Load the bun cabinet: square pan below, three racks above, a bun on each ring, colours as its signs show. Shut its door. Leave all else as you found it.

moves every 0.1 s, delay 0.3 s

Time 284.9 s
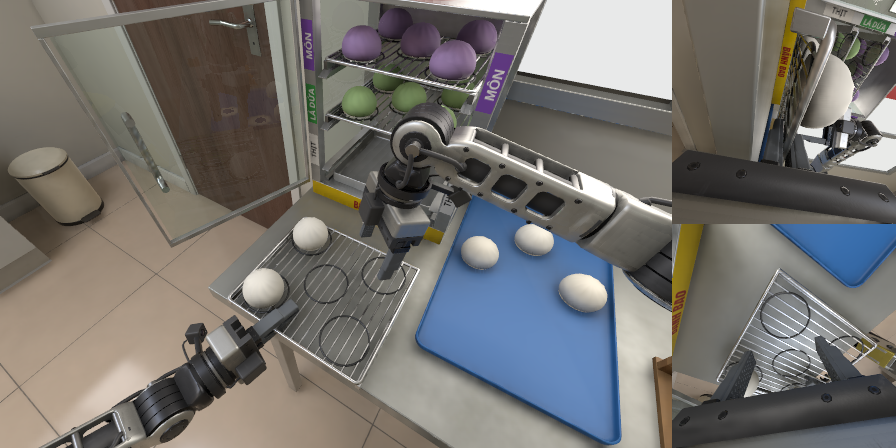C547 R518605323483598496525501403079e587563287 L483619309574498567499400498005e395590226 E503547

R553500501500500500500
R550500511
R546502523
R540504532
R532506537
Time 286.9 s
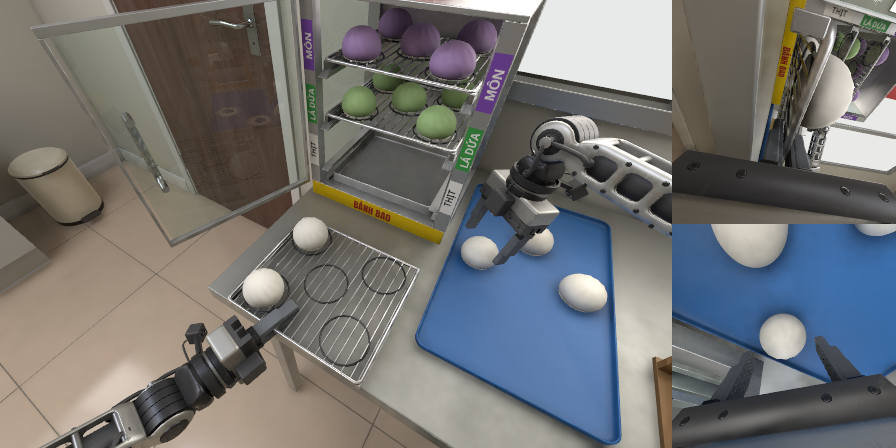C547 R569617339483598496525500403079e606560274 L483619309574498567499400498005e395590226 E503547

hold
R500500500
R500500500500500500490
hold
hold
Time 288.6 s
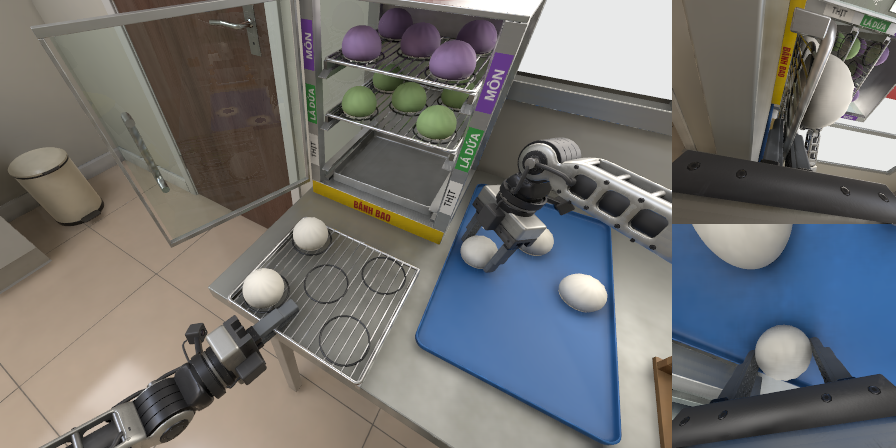C547 R569624339484599496525500403067e605563274 L483619309574498567499400498005e395590226 E503547

hold
hold
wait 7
R500493500
R500485500500500501500
R499474497500499501500
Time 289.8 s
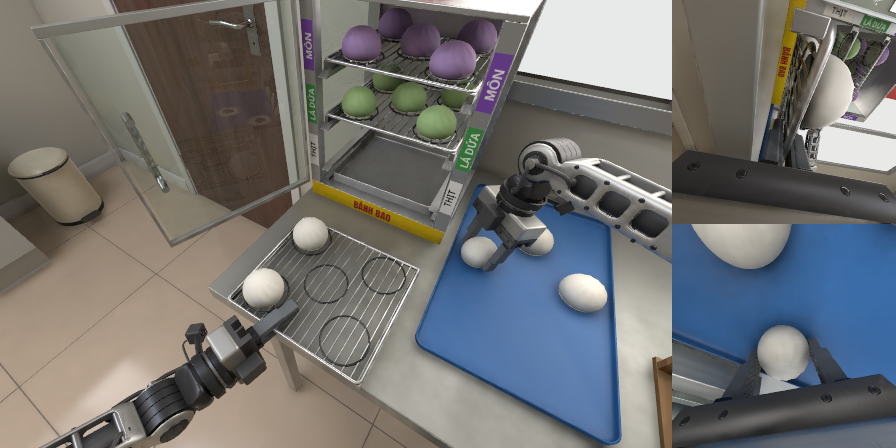C547 R569624339484599496525500403061e605563274 L483619309574498567499400498005e395590226 E503547

R496466491499497500500
R491465480500492500500
R485470470500487500500
R477478462500484500500
R470485459499481500500
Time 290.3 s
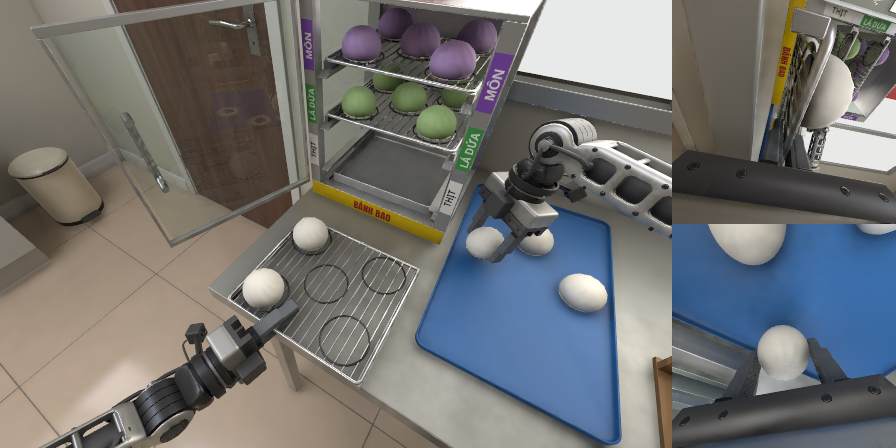C547 R568613337483598495527500404061e607560274 L483619309574498567499400498005e395590226 E503547

R463492461499480500500
R457497467499479501500
R451499475499479501500
R448500483500479500500
R447500492500479500500
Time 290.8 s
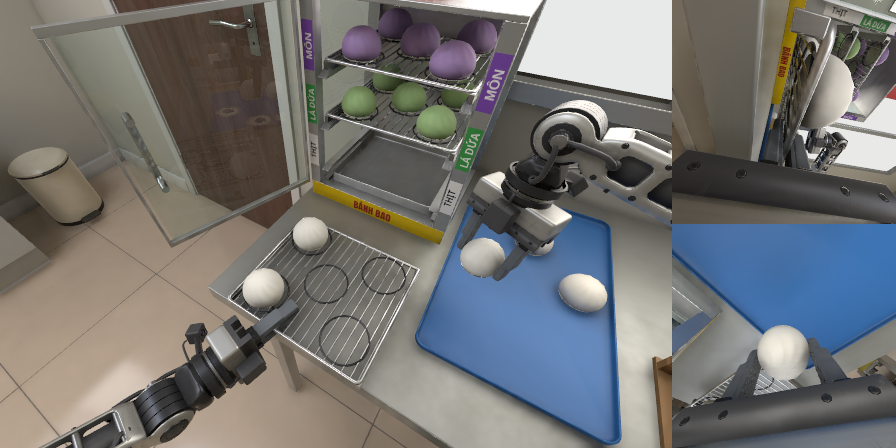C547 R557603320486599491552500415061e611557270 L483619309574498567499400498005e395590226 E503547

R446500498499479500500
R446500505500479501500
R446501510500479501500
R448502514500480500500
R451504516500481500500
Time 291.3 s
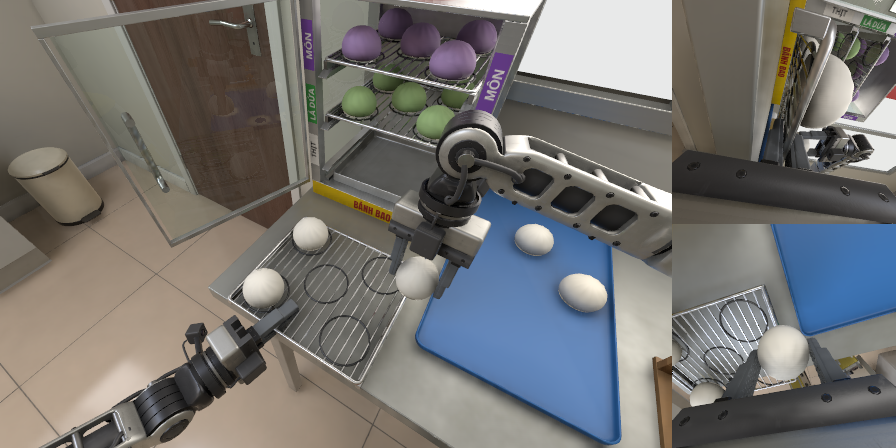C547 R526602310491598485584499445061e594562284 L483619309574498567499400498005e395590226 E503547

R460508515501484501500
R470512512501488501500
R483513508501493501500
R493512504
R499507501500499500500
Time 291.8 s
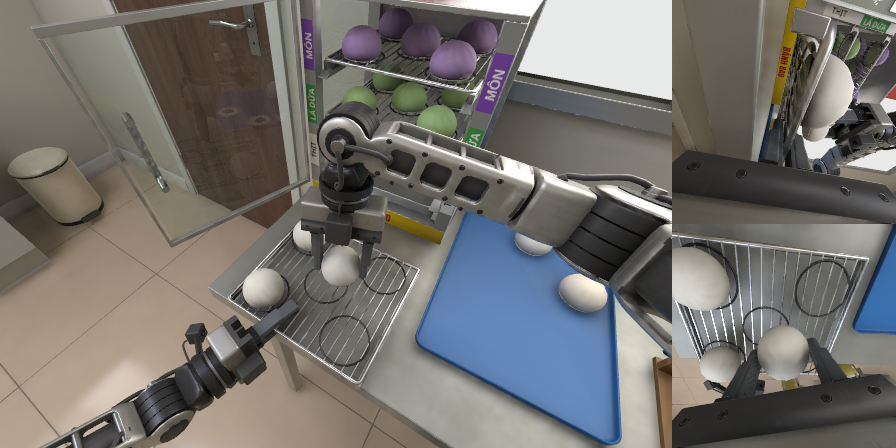C547 R500605317497598482598499479061e566560296 L483619309574498567499400498005e395590226 E503547

hold
hold
hold
hold
R500503500
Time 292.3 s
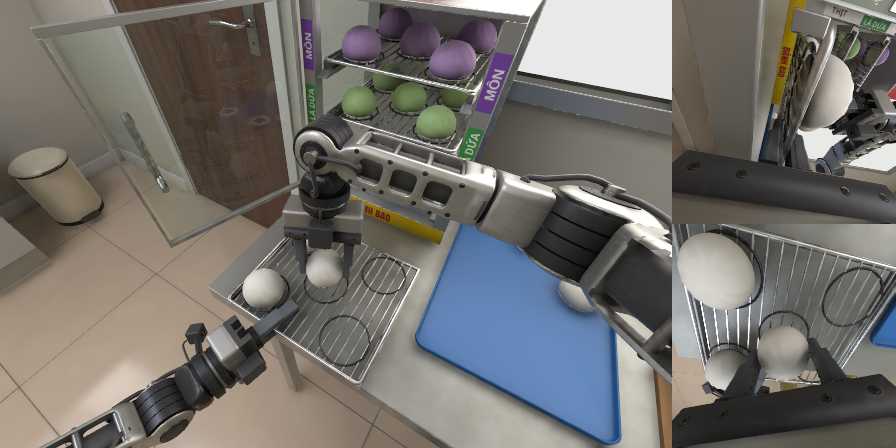C547 R495609319498598482599500486061e560560297 L483619309574498567499400498005e395590226 E503547

R500507500
R500512499501500501500
R499515499
R500513499
R499509500500501500518
R500504500
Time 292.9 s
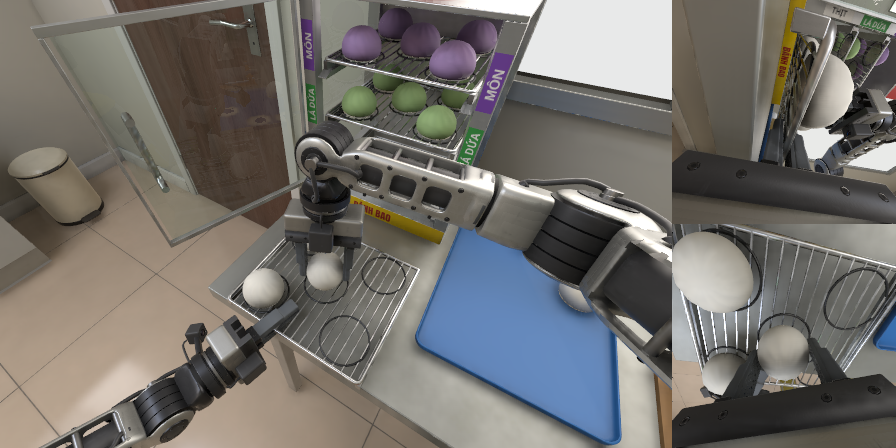C547 R495612319497598483599500486061e561562296 L483619309574498567499400498005e395590226 E503547

hold
hold
hold
hold
R500492500
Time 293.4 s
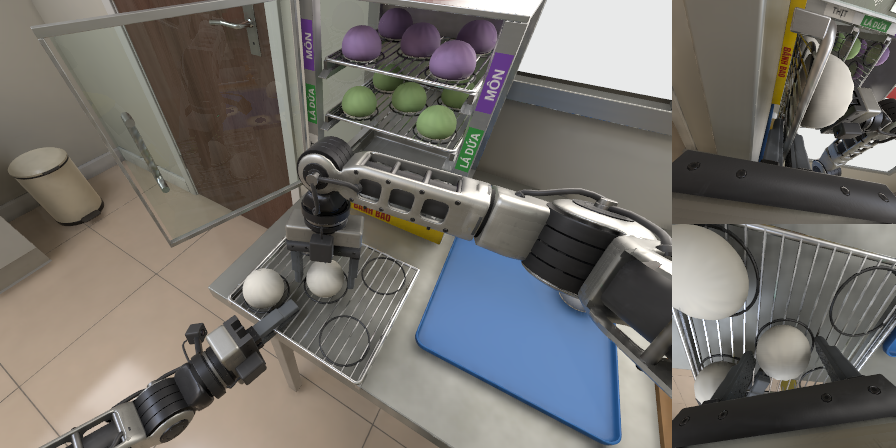C547 R495617319497599483599501485079e561564295 L483619309574499567499400499005e395590226 E503547

R502484499500499500500
R509477495
R518475491501498500500
R532481485502497500500
R543490481502495500500
R549496479501494500500
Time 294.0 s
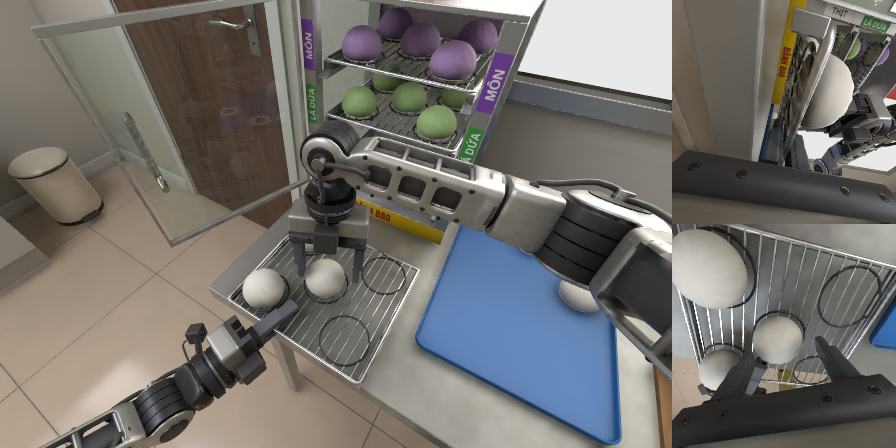C547 R498609318497599483599501486079e563561296 L483619309574499567499400499005e395590226 E503547

R552499480501494500500
R554500482502495500500
R555501485502495499500
R556501489502494499500
R556501492502494500500
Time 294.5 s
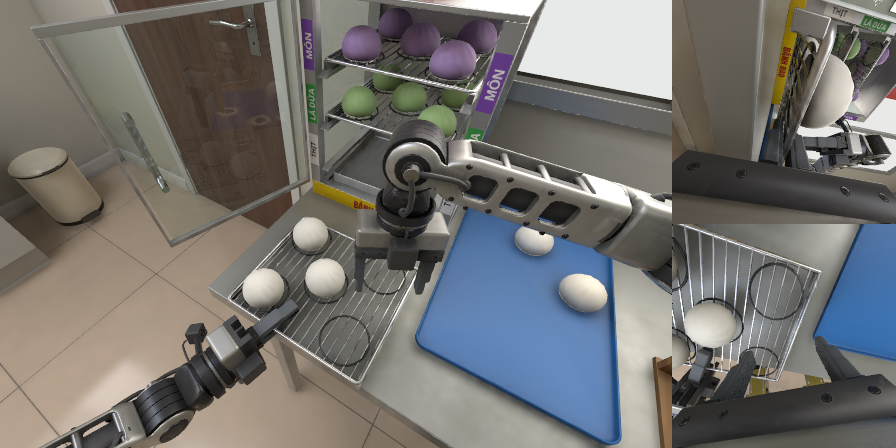C547 R522605308498599488600502496079e587560289 L483619309574499567499400499005e395590226 E503547

R557500494502494500500
R557500498502494500500
R557500502502495500500
R556500505502495500500
R556500509502494499500
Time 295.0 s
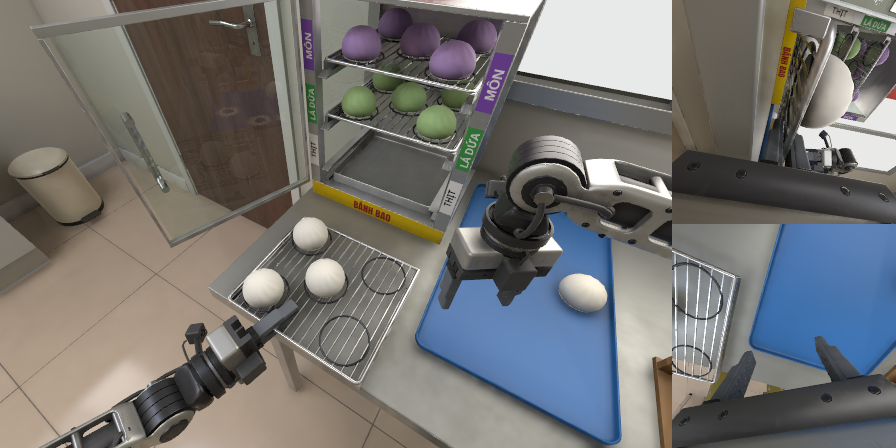C547 R553605303499600492600501507079e612555270 L483619309574499567499400498005e395590226 E503547

R555501512502494499500
R554502515502495500500
R553503517503495500500
R549507519503494500500
R543510519502495499500
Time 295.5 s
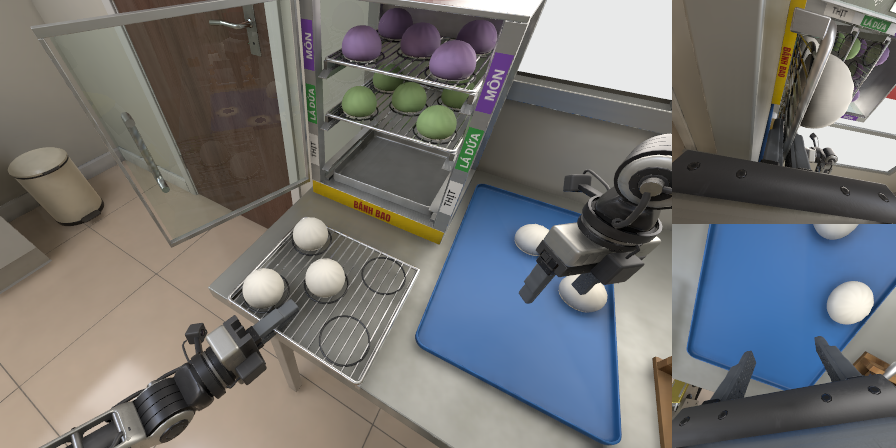C547 R584605307500600496599501517079e624547251 L483619309574499567499400499005e395590226 E503547

R532510515502497499500
R520508509501498500500
R509504504
hold
R500500500501500499500
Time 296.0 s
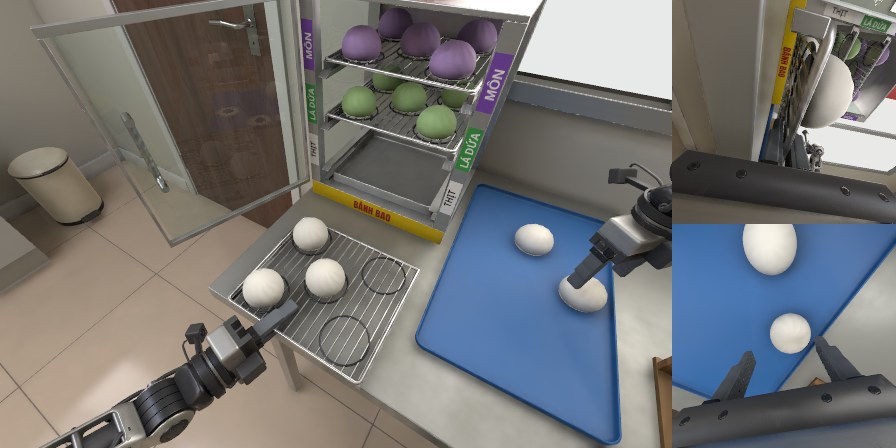C547 R606609316500600500597500525079e626546247 L483619309574499567499400499005e395590226 E503547

R500500500
hold
R499501500
R499506500
R500513500
R500522500
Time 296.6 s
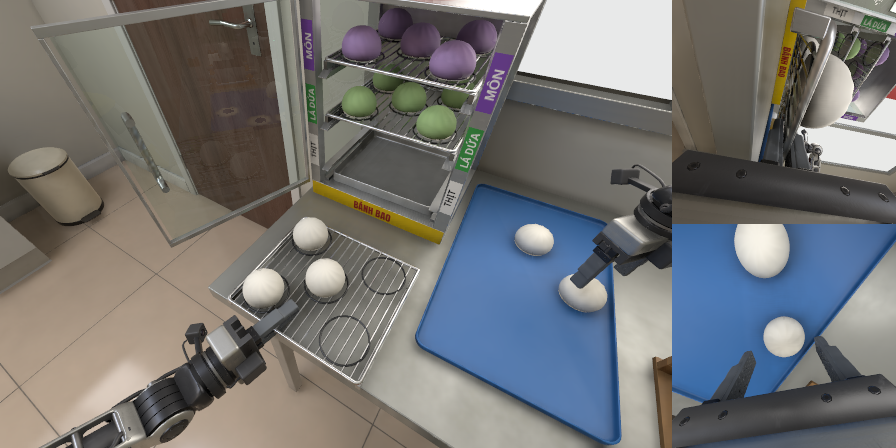C547 R608610316500600500597500525079e625546247 L483619309574499567499400499005e395590226 E503547

R499528499
R499524499
R500516500500500501500
R500508500
hold
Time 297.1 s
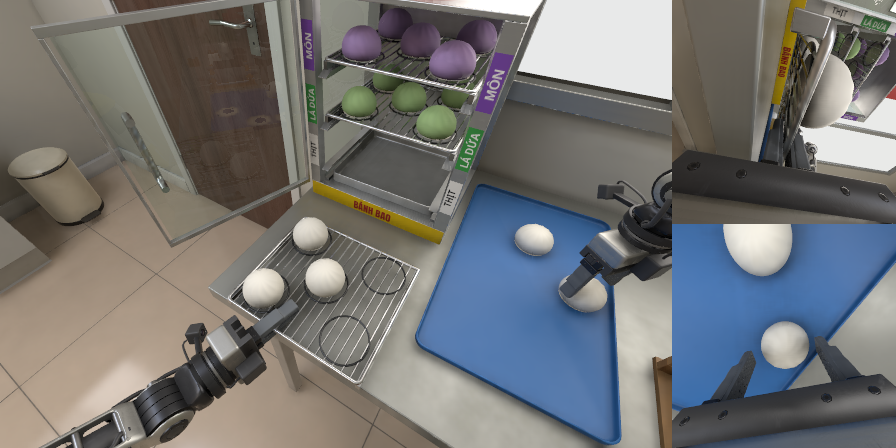C547 R607619316500600500597500526079e625549248 L483619309574499567499400499005e395590226 E503547

hold
R501500500500500499490
hold
hold
hold
